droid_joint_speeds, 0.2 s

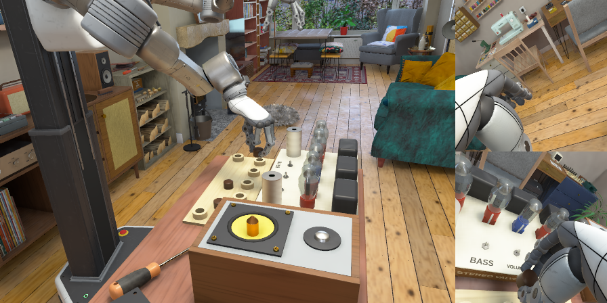R joints 57 55 -94 113 26 -81 127, 594 -271 121, -1 0 -100, 78 -62 -1, 19, tips 15 31 134, 26 65 135, 7 67 136, -11 46 60. L joints 57 46 -45 115 43 -95 65, 678 167 397, 0 0 -100, -100 0 0, 104, tips 9 10 133, 25 -112 135, 7 -113 135, -11 -113 131. Torso joints 860. Camera 608 -1113 488, -11 91 -40, 99 9 -5

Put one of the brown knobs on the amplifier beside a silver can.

[0.22, -0.54, 0.20, -0.73, 0.54, -0.26, 0.20, 0.96, 0.000, 0.000, 0.000, 0.000, 0.000, 0.000, 0.000, 0.000, 0.000, 0.000, 0.000, 0.000, 0.00, 0.00, 0.00, 0.01, 0.00, 0.00, 0.00, 0.00, 0.000, 0.000, 0.000, 0.000, 0.000, 0.000, 0.000, 0.000, 0.000, 0.000, 0.000, 0.000, 0.000]
